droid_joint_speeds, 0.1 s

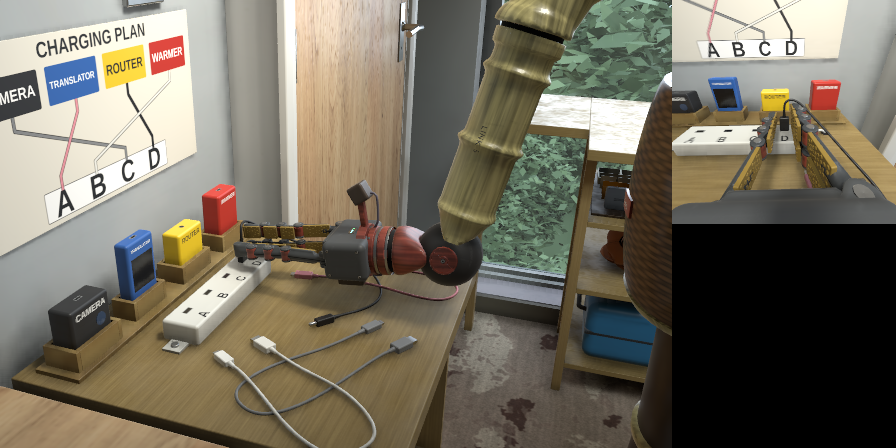R joints -31 42 81 40 -142 70 -12, 715 230 57, 99 -8 -12, -7 -100 2, 22. Torso joints 315. Base. Camera 378 1036 457, 24 -89 -39, -96 -26 1

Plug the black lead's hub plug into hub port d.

[0.01, -0.03, 0.01, 0.02, -0.01, -0.02, 0.04, 0.80, 0.000, 0.000, 0.000, 0.00]
